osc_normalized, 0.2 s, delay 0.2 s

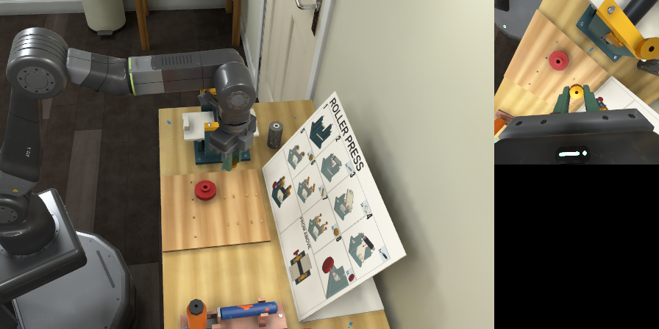R 555 -265 127, 0 0 -100, 94 35 0, 25. Base. Camera 198 -833 937, 37 52 -77, 85 -52 5

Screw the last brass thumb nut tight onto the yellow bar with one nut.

[0.011, 0.246, 0.113, -0.004, 0.001, 0.443, 1.00, 0.000, 0.000, 0.000]
